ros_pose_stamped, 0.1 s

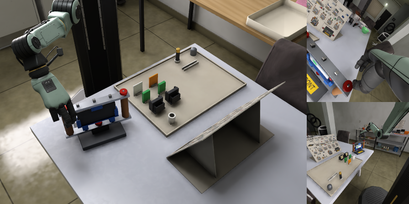R 704 -13 956, -1 0 -100, 81 59 -1, 40, tips 17 31 147, 31 90 150, 8 91 150, -13 48 79. Base. Camera 1455 265 1778, -70 3 -71, 4 100 1
pose: {position: {x: 0.7037, y: -0.0130, z: 0.9564}, orientation: {x: -0.453, y: -0.892, z: 0.003, w: 0.001}}
gripper: {position: 0.0400}
thumb: {thumb_x: 0.0167, thumb_y: 0.0315, thumb_z: 0.1468}
index: {index_x: 0.0307, index_y: 0.0903, index_z: 0.1503}
middle: {middle_x: 0.0077, middle_y: 0.0909, middle_z: 0.1497}
ring: {ring_x: -0.0133, ring_y: 0.0482, ring_z: 0.0793}
base: {forward: 0.0000, left: 0.0000, turn_left: 0.000}

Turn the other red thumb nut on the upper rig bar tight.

pose: {position: {x: 0.6905, y: -0.0212, z: 0.9561}, orientation: {x: -0.452, y: -0.892, z: 0.004, w: 0.000}}
gripper: {position: 0.0500}
thumb: {thumb_x: 0.0158, thumb_y: 0.0209, thumb_z: 0.1483}
index: {index_x: 0.0307, index_y: 0.0900, index_z: 0.1502}
middle: {middle_x: 0.0077, middle_y: 0.0902, middle_z: 0.1496}
ring: {ring_x: -0.0133, ring_y: 0.0481, ring_z: 0.0794}
